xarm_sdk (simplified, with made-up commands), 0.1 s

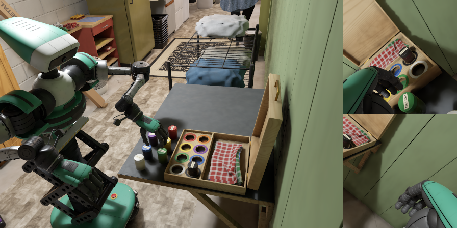R 426 -373 201, 14 2 -99, 99 10 14, 35, tips 15 22 124, 21 71 125, 4 72 125, -13 72 122, -27 73 109. L 500 -10 103, 12 -1 -99, -99 9 -12, 59, tips 15 -10 124, 21 -84 126, 4 -83 126, -12 -84 121, -28 -86 110. Base. Camera 881 -825 837, -28 79 -55, 96 28 -8
right.set_servo_cartesian([426.3, -373.3, 200.5, 172.1, -0.3, 95.6])
right.set_gripper_position(306)
right.move_thumb(14.6, 22.1, 124.0)
right.move_index(20.8, 71.5, 125.2)
right.move_middle(4.3, 71.8, 125.3)
right.move_ring(-12.5, 71.8, 121.8)
right.move_little(-27.2, 73.4, 109.5)
left.set_servo_cartesian([499.9, -10.2, 103.2, -173.1, 0.1, -94.9])
left.set_gripper_position(519)
left.move_thumb(14.9, -9.9, 124.4)
left.move_index(21.5, -83.6, 125.9)
left.move_middle(3.9, -83.3, 125.8)
left.move_ring(-12.5, -83.7, 121.3)
left.move_little(-28.0, -85.6, 109.6)
base.move(0.0, 0.0, 0.0)

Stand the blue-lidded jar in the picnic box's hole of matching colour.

right.set_servo_cartesian([426.1, -373.5, 200.3, 172.1, -0.2, 95.5])
right.move_thumb(14.8, 21.9, 124.0)
right.move_index(20.8, 71.6, 125.2)
right.move_ring(-12.5, 71.2, 121.8)
right.move_little(-27.2, 73.0, 109.4)
left.set_servo_cartesian([468.6, -0.1, 94.9, -175.4, 0.5, -93.4])
left.set_gripper_position(520)
left.move_thumb(14.8, -9.2, 124.4)
left.move_index(21.4, -83.3, 125.9)
left.move_middle(3.9, -82.8, 125.8)
left.move_little(-27.9, -85.7, 109.6)
base.move(-0.1, -0.1, 0.0)
